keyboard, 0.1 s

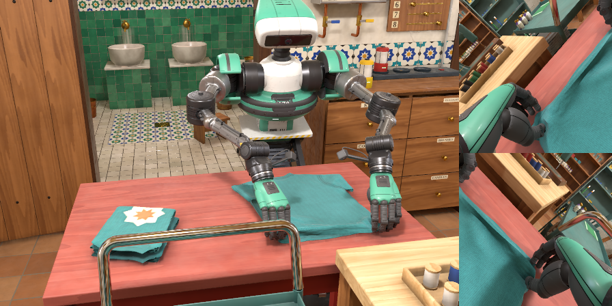R 118 621 1028, 1 100 -8, 38 -7 -92, 24, tips 15 27 125, 21 66 125, 4 66 125, -13 66 122, -28 69 109. L 384 624 1060, 1 100 -7, 13 7 99, 24, tips 15 -27 124, 21 -66 125, 4 -66 125, -12 -67 122, -27 -69 109. Base. Camera 644, -1 36 93, 100 1 0

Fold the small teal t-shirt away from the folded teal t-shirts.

R> a1 r1 s1 z5 thumb 0 -2 0 index 0 2 0 middle 0 1 0 ring 0 1 0 L> d1 s1 z8 thumb 0 1 0 index 0 -1 0 middle 0 -2 0 ring 0 -1 0 little 0 -1 0
